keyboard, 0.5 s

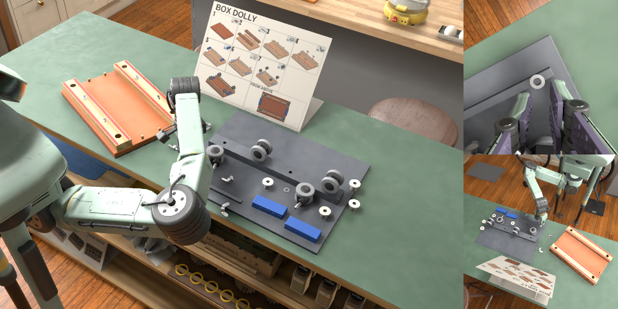R -96 963 964, 0 100 0, -50 0 87, 18. Base. Camera 1894, 2 69 72, 100 -2 0

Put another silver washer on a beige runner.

> a9 r8 s10 e50 z8
